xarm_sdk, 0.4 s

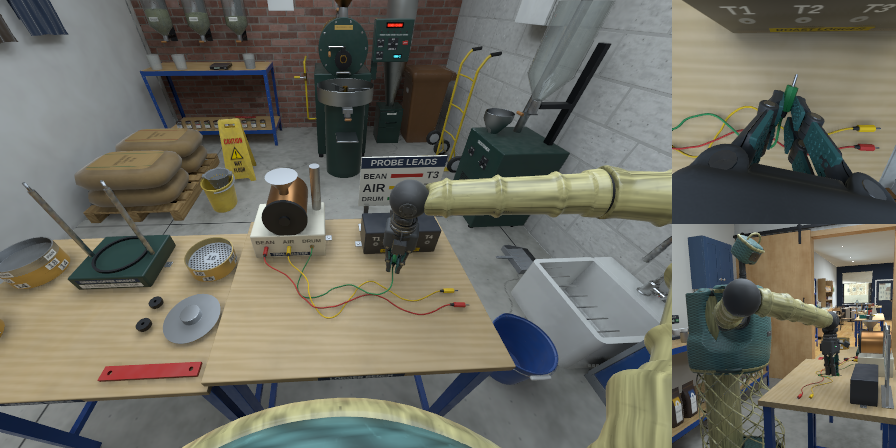R 590 -220 73, 5 -2 -100, -35 -94 0, 12. Base. Camera 134 -9 634, 75 -7 -66, -10 -100 0
arm.set_servo_cartesian([589.9, -219.6, 73.1, -180.0, -3.0, -20.5])
arm.set_gripper_position(94)
base.move(0.0, 0.0, 0.0)

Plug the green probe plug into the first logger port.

arm.set_servo_cartesian([601.2, -193.1, 65.7, -179.7, -2.9, -3.3])
arm.set_gripper_position(0)
